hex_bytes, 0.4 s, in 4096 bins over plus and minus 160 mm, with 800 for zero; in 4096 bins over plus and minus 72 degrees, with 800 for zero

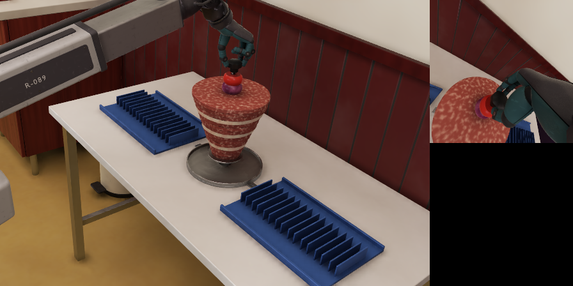R 94 535 1336, 0 100 1, 90 0 44, 34, tips 15 24 121, 24 72 123, 6 73 123, -8 30 74, -17 31 65. Base. Camera 886, 4 52 86, 100 -7 0

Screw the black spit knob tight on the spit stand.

8068077F98017FCD52CA68008008008008008008008008008027F27CD7F57FA7C1800800800
